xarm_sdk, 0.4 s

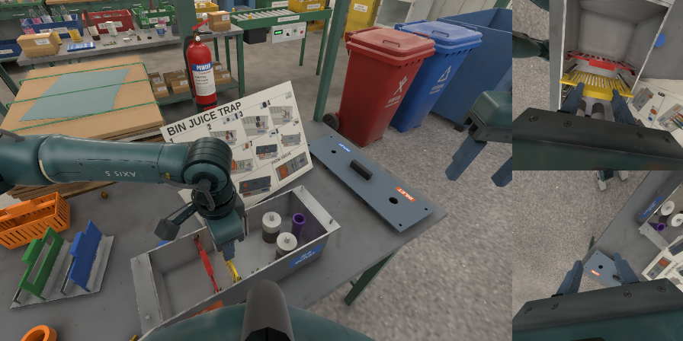R 381 -328 317, 0 0 -100, 17 99 0, 56. L 350 77 142, -1 0 -100, 86 51 0, 49. Base. Camera 112 3 572, 72 2 -69, 3 -100 0
right.set_servo_cartesian([380.9, -328.5, 316.7, -179.8, 0.2, 170.4])
right.set_gripper_position(429)
left.set_servo_cartesian([349.6, 77.3, 142.4, -179.9, -0.4, 120.4])
left.set_gripper_position(377)
base.move(0.0, 0.0, 0.0)

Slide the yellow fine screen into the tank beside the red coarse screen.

right.set_servo_cartesian([380.8, -328.5, 316.7, -179.8, 0.2, 170.4])
left.set_servo_cartesian([349.8, 76.9, 103.1, -180.0, -0.1, 120.6])
left.set_gripper_position(299)
base.move(0.0, -0.1, 0.0)
